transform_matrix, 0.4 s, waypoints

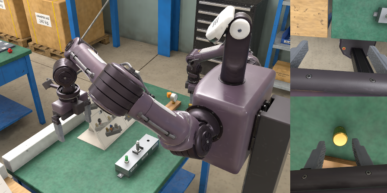R 450 -571 80, 0 0 -100, -35 94 0, 48. L 449 308 445, 0 0 -100, 0 -100 0, 110. Base. Camera -197 805 1064, 49 -68 -54, -82 -57 -2
right matrix: -0.936 -0.351 0.002 0.450 -0.351 0.936 0.001 -0.571 -0.003 0.001 -1.000 0.080; gripper: 0.048
left matrix: 1.000 0.000 -0.002 0.449 0.000 -1.000 0.001 0.308 -0.002 -0.001 -1.000 0.445; gripper: 0.110
base: 0.000 0.000 0.000

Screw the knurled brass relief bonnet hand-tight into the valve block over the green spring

right matrix: -0.933 -0.359 0.001 0.450 -0.359 0.933 0.002 -0.568 -0.001 0.002 -1.000 0.034
left matrix: 1.000 0.000 -0.002 0.449 0.000 -1.000 0.000 0.308 -0.002 0.000 -1.000 0.445
